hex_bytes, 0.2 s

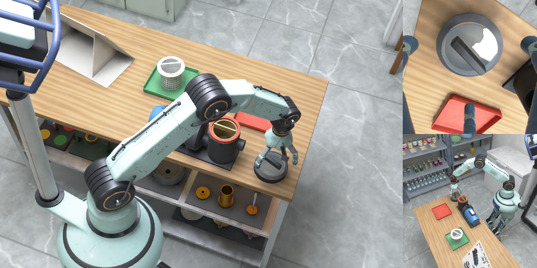R 293 1526 970, -1 100 0, -93 -1 38, 136, tips 0 -76 147, 65 38 147, -66 38 147. Base. Camera 1625, 2 82 57, 100 -2 0

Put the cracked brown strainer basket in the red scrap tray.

7FE8137097FF7FC9642E280088480378D7BE80187F7C27FF800800800
